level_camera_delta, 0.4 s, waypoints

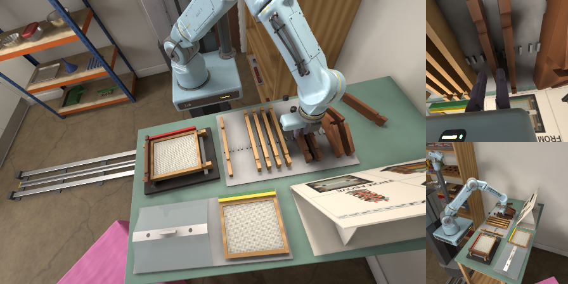R 186 584 345, 0 100 0, 99 0 12, 18. Base. Camera 650, -16 86 49, 98 19 0

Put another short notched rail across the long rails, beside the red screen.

R502517500500500500501 B500500500
